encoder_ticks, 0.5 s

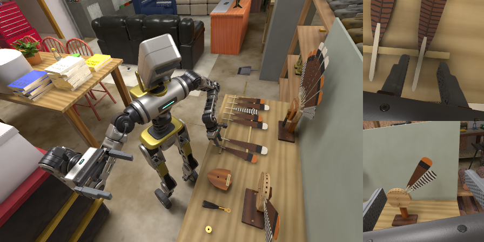R joints 25 54 47 121 -80 83 -10, 367 -360 588, 83 55 -7, 56 -82 11, 110. L joints -15 52 -38 138 5 -85 -103, 256 238 63, 36 12 -93, 33 -94 0, 40. Torso joints 470. Base. Camera 686 -357 1015, -57 42 -71, 67 73 -10
2335,2661,2579,3425,1135,2997,1935,110,1883,2638,1620,3622,2105,1080,878,40,470,0,0,2048

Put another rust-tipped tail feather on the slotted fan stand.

2335,2661,2579,3425,1135,2997,1935,110,1878,2636,1609,3590,2092,1115,877,17,470,0,0,2048
